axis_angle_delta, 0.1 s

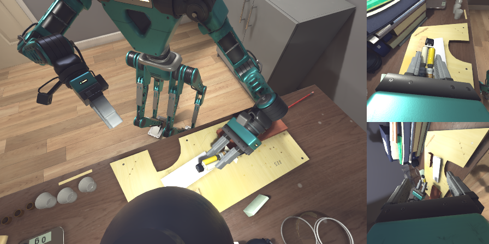R 478 152 217, 31 72 -63, -20 -60 -78, 91. L 425 424 102, 75 -44 -50, -60 -76 -23, 35. Camera 619 428 603, -46 -24 -85, -40 91 -4

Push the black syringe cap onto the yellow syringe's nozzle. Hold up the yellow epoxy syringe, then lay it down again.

right position: 0.0 0.0 0.0; rotation: -0.34 0.72 0.61 0.3; gripper: 9.4
left position: -0.9 4.8 -1.7; rotation: -0.17 0.99 0.03 7.3; gripper: 2.5
